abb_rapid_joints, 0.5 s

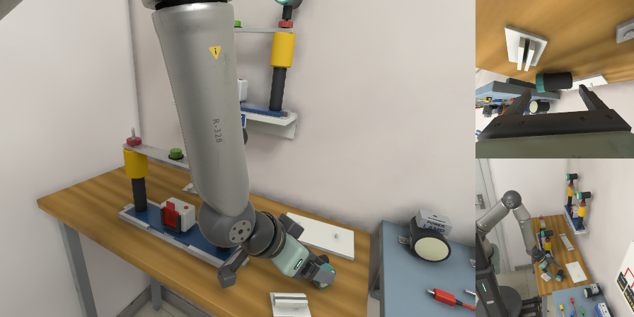R joints 103 38 -8 133 12 -41 1, -186 -477 54, -44 -64 -63, 84 -54 -4, 97. Torso joints 517. Base. Camera -216 -95 394, 41 -83 -38, -88 -46 7
MoveAbsJ [103.3,38.2,-8.4,132.9,11.9,-40.8,1.3], vmax, fine, tool0;
g_MoveTo 96.7;
Set_torso [517.0];
Set_base [0.0,0.0,0.0];

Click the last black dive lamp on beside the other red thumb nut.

MoveAbsJ [104.3,41.8,-8.2,129.7,10.4,-41.2,2.1], vmax, fine, tool0;
Set_base [0.0,0.1,0.0];
